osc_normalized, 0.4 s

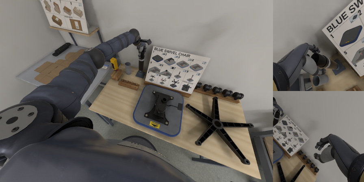R 510 -385 533, 32 11 -94, 88 32 34, 17, tips 15 31 124, 23 62 125, 6 63 125, -10 40 66, -21 39 60. L 779 231 246, 0 0 -100, -99 11 0, 67, tips 16 -6 124, 24 -87 126, 6 -88 125, -10 -40 66, -21 -39 60. Base. Head 21 57. Camera 116 25 728, 51 20 -84, 36 -93 0

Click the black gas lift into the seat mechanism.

[0.000, 0.000, 0.000, 0.000, 0.000, 0.000, 0.65, 0.000, 0.000, 0.000, 0.000, 0.000, 0.000, 0.000, 0.000, 0.000, 0.000, 0.000, 0.000, 0.000, 0.000, 0.000, -0.001, -0.001, -0.203, 0.000, 0.000, 0.000, -0.40, 0.000, 0.000, 0.000, 0.000, 0.000, 0.000, 0.000, 0.000, 0.000, 0.000, 0.000, 0.000, 0.000, 0.000, 0.000, 0.000, 0.000, 0.000, 0.000, 0.000]
